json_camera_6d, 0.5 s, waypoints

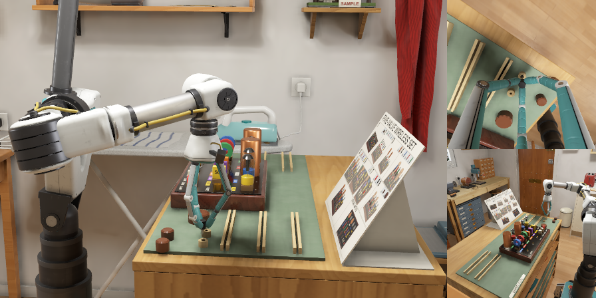R -44 163 1312, -1 97 23, -100 -2 5, 10, tips 0 -9 200, 10 7 198, -10 7 198. Base. Camera 527, 1 -97 -23
{"arm": {"position": [-0.044, 0.163, 1.312], "rotation": [-0.052, 0.229, -0.972, -0.999, -0.023, 0.048], "gripper": 0.010, "thumb": [0.000, -0.009, 0.200], "index": [0.010, 0.007, 0.198], "middle": [-0.010, 0.007, 0.198]}, "base": [0.000, 0.000, 0.000]}

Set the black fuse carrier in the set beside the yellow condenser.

{"arm": {"position": [-0.023, 0.054, 1.478], "rotation": [0.415, 0.222, -0.883, -0.910, 0.098, -0.403], "gripper": 0.022, "thumb": [0.000, 0.015, 0.191], "index": [-0.016, -0.009, 0.186], "middle": [0.016, -0.010, 0.184]}, "base": [0.000, 0.000, 0.000]}
